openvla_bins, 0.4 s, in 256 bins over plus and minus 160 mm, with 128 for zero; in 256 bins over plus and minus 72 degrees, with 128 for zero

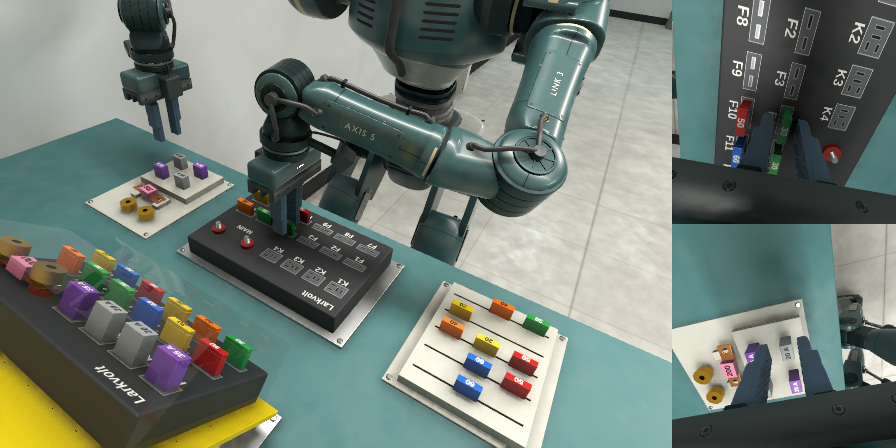R -322 -178 807, -7 78 62, 54 -49 68, 28. L -77 -5 655, -7 79 62, -54 49 -68, 22. Base. Camera 1265, 7 -79 -61

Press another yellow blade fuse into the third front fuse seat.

141 143 127 128 127 128 64 168 126 100 128 128 128 51 128 128 128
